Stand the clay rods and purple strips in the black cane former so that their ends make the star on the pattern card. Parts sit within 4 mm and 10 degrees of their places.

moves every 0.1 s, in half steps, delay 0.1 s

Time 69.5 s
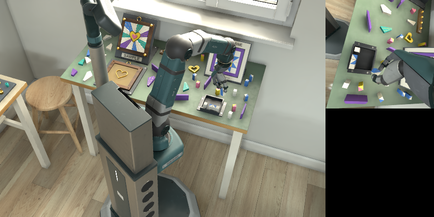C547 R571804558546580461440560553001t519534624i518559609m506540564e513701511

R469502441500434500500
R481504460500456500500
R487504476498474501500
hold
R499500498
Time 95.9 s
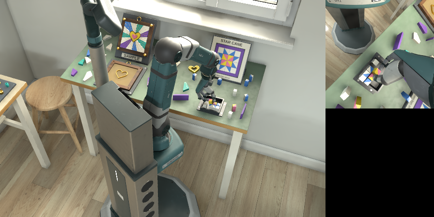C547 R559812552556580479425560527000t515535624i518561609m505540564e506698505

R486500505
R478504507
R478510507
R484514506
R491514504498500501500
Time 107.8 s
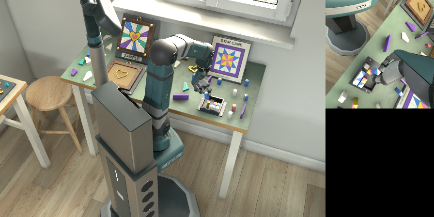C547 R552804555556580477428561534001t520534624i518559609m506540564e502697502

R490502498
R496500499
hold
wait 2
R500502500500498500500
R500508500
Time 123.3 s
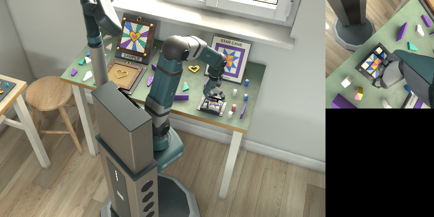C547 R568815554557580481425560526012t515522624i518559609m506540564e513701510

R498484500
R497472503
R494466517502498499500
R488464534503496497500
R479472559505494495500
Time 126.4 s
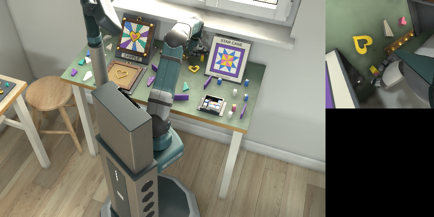C547 R554816639567574512426562527012t515522624i518559609m506540564e515724551

R504508499
hold
R502500500
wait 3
Rt500506500
Rt499508499
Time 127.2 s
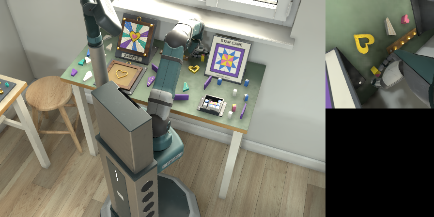C547 R554818639567574512426562527012t515522624i518559609m506540564e515725552

Rt499508499
Rt500507499
Rt501507499
Rt501507499
Rt502507499
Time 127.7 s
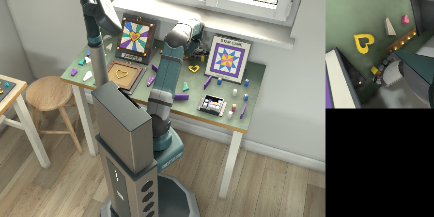C547 R554817639567574512426562527002t514532624i518560609m506540564e515725552

hold
hold
R500498500
R500494500
R500480500
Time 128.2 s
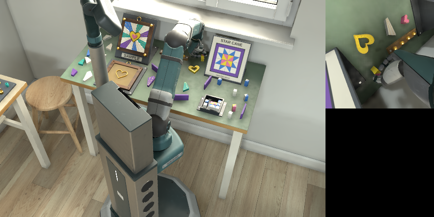C547 R554817639567574512426562527002t515534624i518560609m506540564e515724552

R500466498
R500452492500502500500
R498448481500506502500
R494454459501512502500
R491468438501520504500
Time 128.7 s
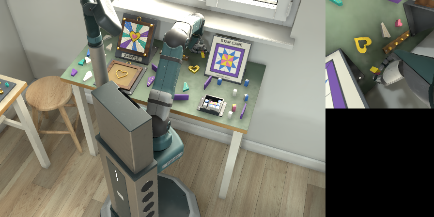C547 R554807636566574511427562529000t516535624i518561609m506540564e513718546

R486482414502526507500
R484492397502532509500
R484498389502534509500
R484500389502534509500
R483504395500532508500
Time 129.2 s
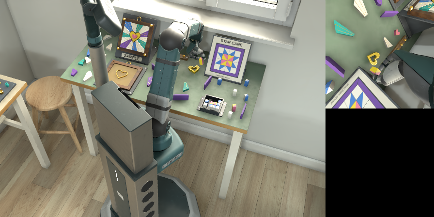C547 R550804611563578496433556549000t516535624i518561609m506540564e508705526

R484504405501530506500
R489506427501522506500
R494508449499516504500
R498510475
R500508490
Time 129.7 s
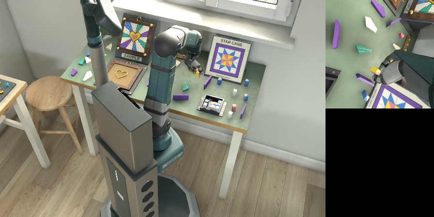C547 R546805592557581485442553563000t516535624i518561609m506540564e505701515

hold
hold
hold
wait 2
R500506500
R500514502
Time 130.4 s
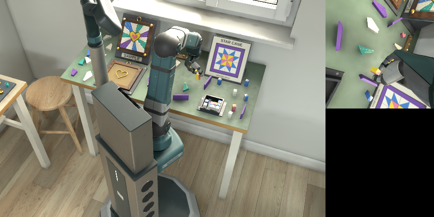C547 R546806591557581484442553562000t516535624i518561609m506540564e505701516

R498526501
R498534501502500500500
R498536501
R499532504
R498526501502500500500
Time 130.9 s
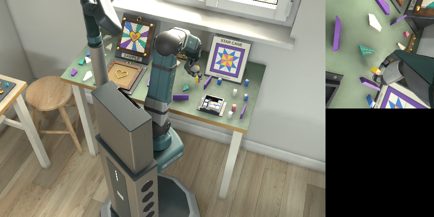C547 R546814591557581485443553563000t516535624i518561609m506540564e507702520

R498516500
R498508500
R500504502500500500500
hold
hold
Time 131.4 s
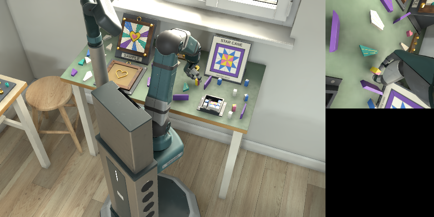C547 R545817592557581485443552563000t516535624i518561609m506540564e507703521

hold
Rt504496500i500499500
Ri500499500
Rt504497500i500501500
Rt501496500i500501500
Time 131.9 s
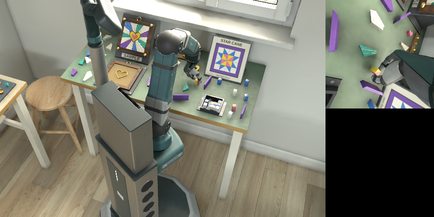C547 R545817592557581485443552563004t520531624i518560609m506540564e507703521

Rt498496500
Rt496495500
Rt496496500
Rt498496500
hold
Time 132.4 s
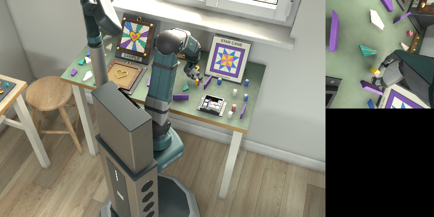C547 R545817592557581485443552563010t516525624i518561609m506540564e507703521

Rt499499500
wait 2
R500496500
R500490500
R498476500t500499500
R498464500
R498464501
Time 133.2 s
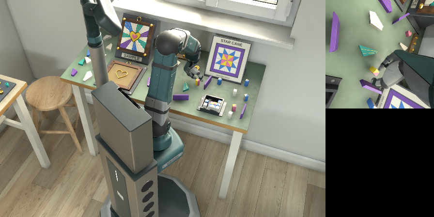C547 R545815592557581485443552563011t515524624i518561609m506540564e507702520

R500472500
R500484500
hold
hold
R502500500
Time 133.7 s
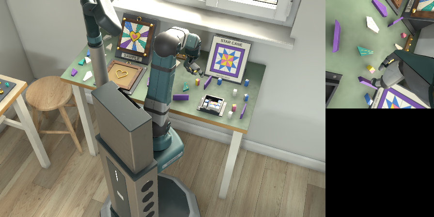C547 R545809592557581485443552563012t515523624i518561609m506540564e505701517

hold
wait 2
R498500500498494500500t501493497i501496499m501504510
R498500500497486497500t501493489
R499500498493472496500t500494484i500497499m500503508
R497500497489460493500
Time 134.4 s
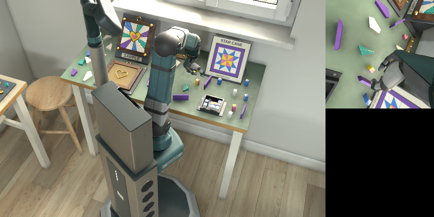C547 R545808592560579489437555555017t517518614i519557608m506544574e505701517

R497500497485450492500t500505493
R497500495483442492500t501508498
R498500493483440494500t502512499
R498500493485438494500t501513499
R498500493484438496500t501512499
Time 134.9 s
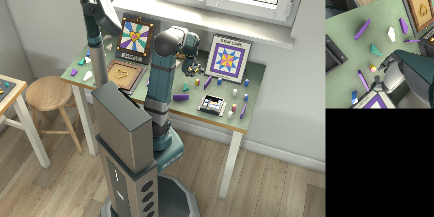C547 R544808592565575511424564511006t517529607i518557608m506544574e505701518

R500500492484438496500t500501498i501496498m500500499
R500498492486438499500t500499500i500499500m500500501
R502498492486438499500t500501500m500500501
R501500494487442501500i500502501
R501502494489446501500t500504500i500501500
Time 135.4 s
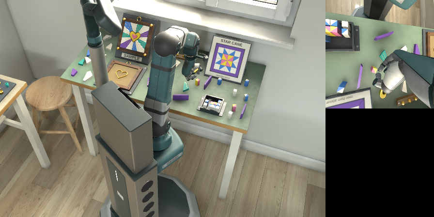C547 R543808591555577533431564465001t518534606i519556608m506543575e505701518

R501506496491456502500t501504498i501496497m500500498
R501508496493468502500t500502500i500500499m500500499
R500510498498484501500t500501499i500498499m500500499
R500508498500494500500t499499501i499502501m500500501
R500504500500498500500
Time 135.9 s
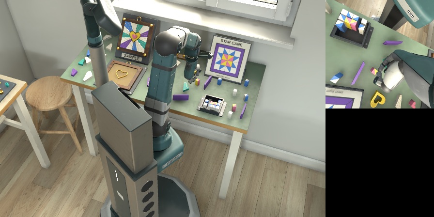C547 R543810590542580543444561443000t518538605i519555607m506543574e506702519

hold
Ri500501501
hold
Rt501499506m499496495
Rt501501508m499499492
Rt501499508m499499492
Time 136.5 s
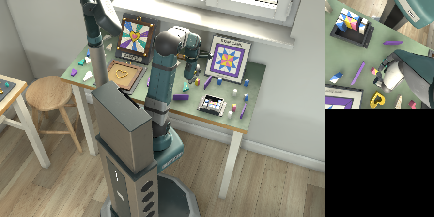C547 R543810590542580543444560443000t517536608i519557608m506542573e506702519

Rt499494508m500499494
Rt498492507
Rt498493505
Rt499495503
Rt499497502
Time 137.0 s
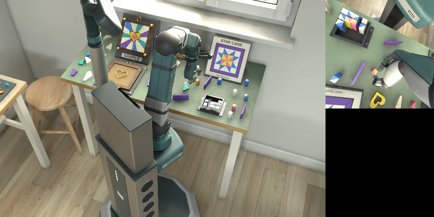C547 R543810590542580543444560443005t516528621i519557608m506540564e506702519

Rt500497502
Rt500498502
Rt500498501
hold
Rt500498501
R500502500t501499500
R500508500
R500516500t501499500
R502526500500502500500t501500500
R502532500t500501500
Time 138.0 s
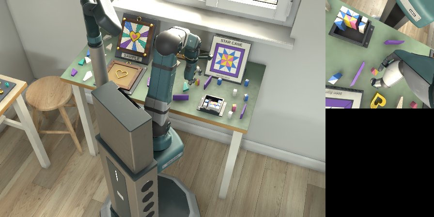C547 R543814590542580543444560443011t517522624i519557608m506540564e507703521

R502528500t499500500
R501518502
R501508502
R501504502
hold
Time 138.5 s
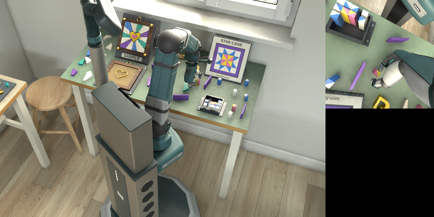C547 R544818591542580543444560443011t516523624i519557608m506540564e508704523

hold
hold
hold
Rt500507500
hold
Rt500507500
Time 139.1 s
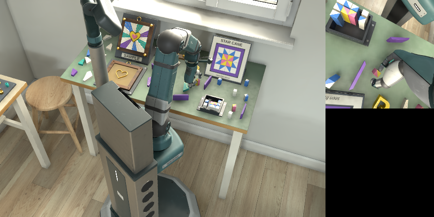C547 R544818591542580543444560443008t516526624i519557608m506540564e508704524

Rt500507499
Rt501507499
Rt502507499
Rt502507499
Rt502507499
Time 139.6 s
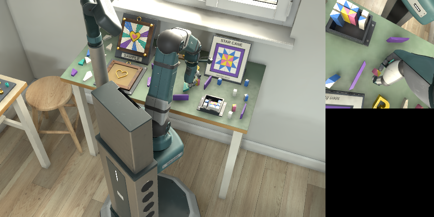C547 R544818591542580543444560443002t517532624i519558608m506540564e508704523

Rt502507499
hold
Rt502507499
R502500500
R502498500
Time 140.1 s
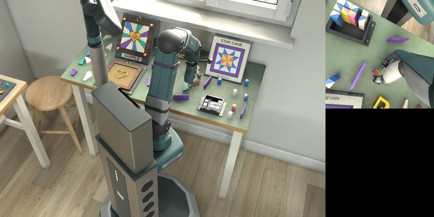C547 R544818591542580543444560443001t517533625i519558608m506540564e508704523

R500494500
R500482500
R500466500500502500500
R501452494500506500500
R505446489500512500500
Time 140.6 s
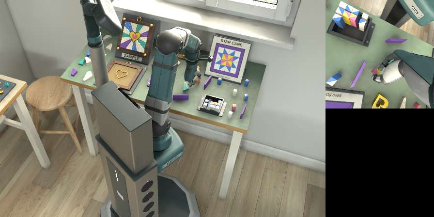C547 R544814591543580543444560444000t518535625i518560609m506540564e507703521

R511454474500528500500
R516466459500546500500
R521482439500568500500
R528492427500582500500
R532500419500588500500
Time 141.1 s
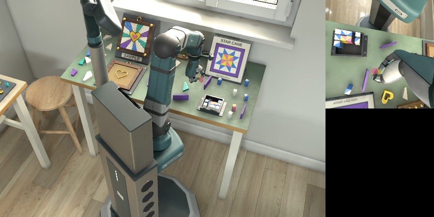C547 R548804579556580522426561471000t518535625i518560609m506540564e504699510

R534502422500586502500
R529504431500574502500
R524504444500560502500
R515504465500540500500
R509502482500522500500
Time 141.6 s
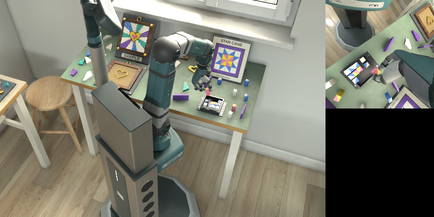C547 R555804561559580486423560519000t518535625i518560609m506540564e504698505

R504502493
hold
R500500500500500500500
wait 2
R496502501
R493506502498500501500
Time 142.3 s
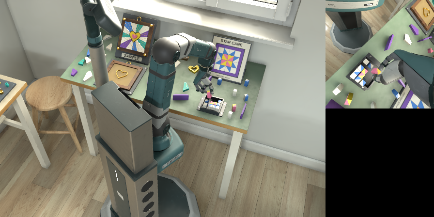C547 R556805559557580480425560527000t518535625i518560609m506540564e504698505

R493516502
R495526503498500501500
R496530501
R496528499
R497518495
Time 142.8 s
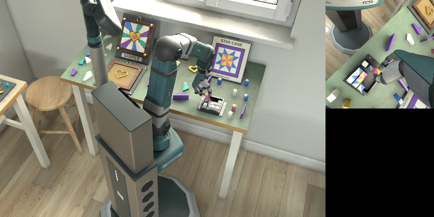C547 R554811559556580479424560526000t518535625i518560609m506540564e507699508

R498510493
R499504494
hold
R502500500
R505502503
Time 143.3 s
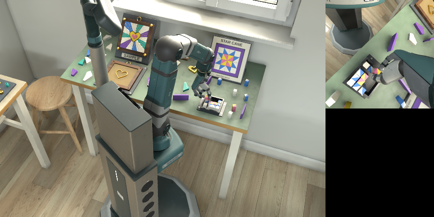C547 R554812558556580479424560526000t518535625i518560609m506540564e507699508

R510506502
R510510500
R506512499
R502512500
R500508500
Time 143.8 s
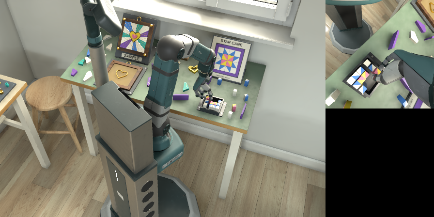C547 R556815558556580479424560526000t518535625i518560609m506540564e509700510

R500506500
hold
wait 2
Rt500497500i500499500
Rt501497500i500499500
Ri500501500
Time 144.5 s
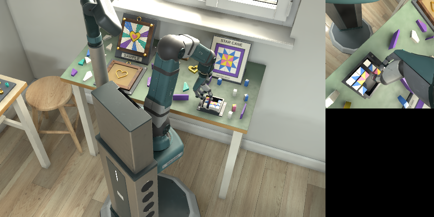C547 R556816558556580479424560526002t519532625i518559609m506540564e509700511

Rt501497499i500501500
Rt499496500
Rt499495500
Rt498494500
hold
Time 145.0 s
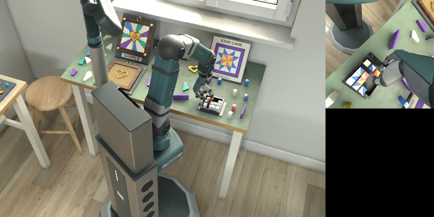C547 R556816558556580479424560526008t518527624i518559609m506540564e509700511

Rt499495500
hold
hold
R500496500
R500490500
R498476500t499500500
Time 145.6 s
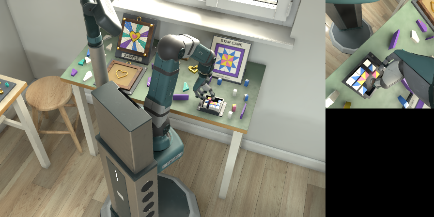C547 R556815558556580479424560526013t517522624i518560609m506540564e508700510

R498464501502500499500t499501500
R498462501t499501500
R500470500t499501500
R500484500
hold
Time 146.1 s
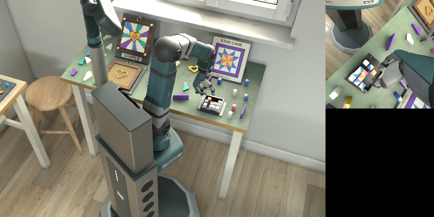C547 R555807559557580480425560527012t516523624i518560609m506540564e505698506

hold
hold
hold
R506500499500506500500t500493496i500497499m501503510
R513500497500514500500t501494489
R524500496500526500500t500494483m500503508
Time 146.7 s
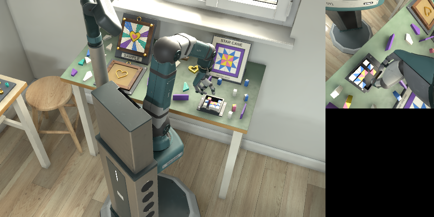C547 R556807558556580478426560529015t516520622i518558608m506541569e506699506

R533500492500538500500t500497487
R544500490500548500500t500504493
R550502490500552500500t501509498
R552502488500556498500t501512499
R552502488500556498500t501513499
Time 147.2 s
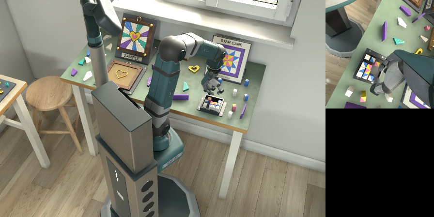C547 R566807555543580458442560555011t517524607i518557608m506543574e512700510

R552500488500556498500t500510500
R553500486500556500500t500501499i501496498m500500499
R553500484500556500500t500499500i500499500m500500501
R553502484500556500500t500502500
R551504486500552498500m500500501
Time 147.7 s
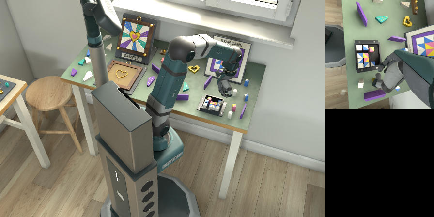C547 R579808551517580442477560576002t517532607i519556608m506543574e521704513

R545506486500548498500
R533508490500536498500t501504497i501495497m500500498
R524510494500526500500t500502500i500501500m500500499
R513510497500514500500
R505508497t500500501m500500501
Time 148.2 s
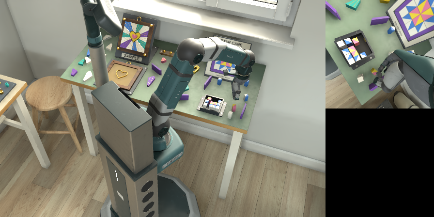C547 R587809548496580440504560580000t518537606i519555607m506543573e528706514

Ri500501500
hold
hold
Rt501500508m499499492
Rt500500508
Rt500497508m499498493
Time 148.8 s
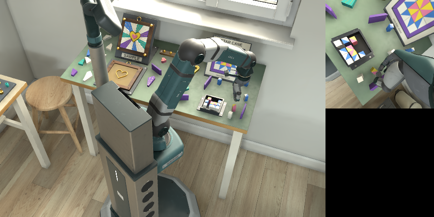C547 R587810548496580440505560580000t518537609i519557608m506543572e528706514

Rt498492507m500498496
Rt498492506
Rt499494505
Rt499496503
Rt500497502
Rt500497502
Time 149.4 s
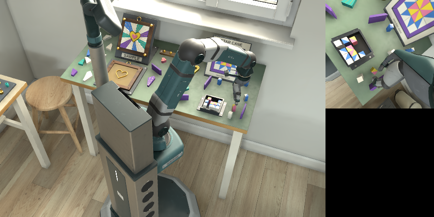C547 R587810548496580440505560580010t516524623i519557608m506541564e528706514

hold
Rt499498501
hold
R500502500t501499500
R500508500t501499500
R500516500t501500500
R500526500t501500500
R500532498
R500528498
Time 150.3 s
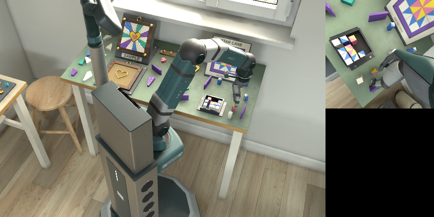C547 R587813548496580440505560580010t517523624i519557608m506541564e529707514

R499518496t501500500
R499510496
hold
R500500498
hold
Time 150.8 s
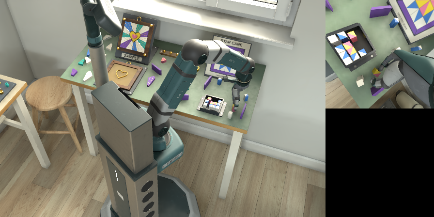C547 R587818547496580440505560580010t518523624i519557608m506541564e531708515

hold
hold
Rt501503500
Rt500507499
Rt500507499
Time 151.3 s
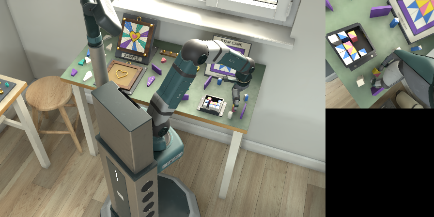C547 R587818547496580440505560580010t518524624i519557608m506541564e531708515

Rt500507499
Rt501507499
Rt502507499
Rt502507499
Rt502507499
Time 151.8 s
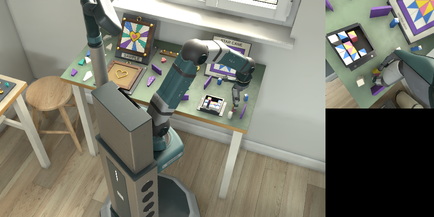C547 R587818547496580440505560580003t519531623i519558608m506541564e531708515

hold
hold
R500498500
R500492500
R500478500
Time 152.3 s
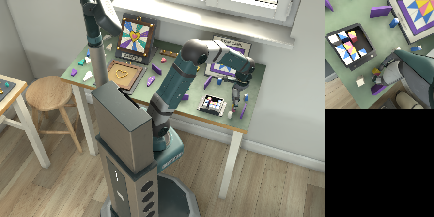C547 R587817547496580440505560580002t519533623i518559608m506541564e530708515

R500464500
R491450502500494500500
R482446508500482500500
R462454513500462500500
R442468519500444500500
